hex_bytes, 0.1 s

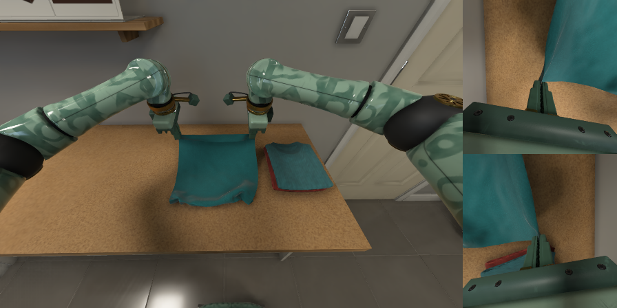R 73 336 424, -1 97 24, 1 -24 97, 3. L -187 336 422, 0 97 23, 1 23 -97, 3. Base. Head 0 46. Camera 1265, 0 72 70, 100 0 0

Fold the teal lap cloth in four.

7FF8548577E580C801F898007AC85581B7FE800F88800800800800800
